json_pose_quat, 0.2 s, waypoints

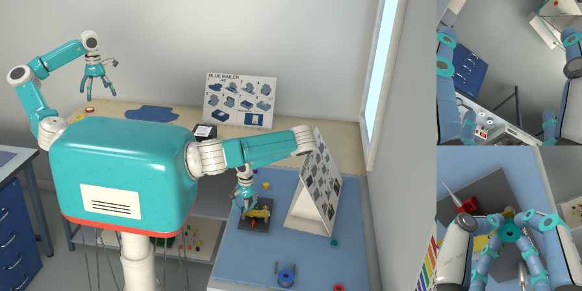R 321 -334 77, -1 1 -100, 93 36 -1, 21, tips 0 -16 122, 17 0 123, 0 18 123, -17 0 123. L 416 308 486, 0 0 -100, 0 -100 0, 126, tips 0 73 123, 73 0 123, 0 -73 123, -73 0 123. Base. Camera -1081 -575 1175, 84 21 -49, 24 -97 0
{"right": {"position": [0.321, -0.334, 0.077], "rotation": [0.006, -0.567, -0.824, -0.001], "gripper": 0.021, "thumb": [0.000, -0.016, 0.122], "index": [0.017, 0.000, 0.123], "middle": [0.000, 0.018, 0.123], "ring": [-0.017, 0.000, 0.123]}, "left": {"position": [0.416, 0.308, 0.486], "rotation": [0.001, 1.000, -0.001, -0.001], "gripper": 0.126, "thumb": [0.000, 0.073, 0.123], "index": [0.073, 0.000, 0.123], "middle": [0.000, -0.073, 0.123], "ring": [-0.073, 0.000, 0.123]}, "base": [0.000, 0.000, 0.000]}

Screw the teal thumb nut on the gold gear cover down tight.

{"right": {"rotation": [0.005, -0.741, -0.672, 0.001], "gripper": 0.006, "thumb": [0.000, -0.009, 0.119], "index": [0.005, 0.000, 0.117], "middle": [0.000, 0.006, 0.118], "ring": [-0.006, 0.000, 0.117]}}
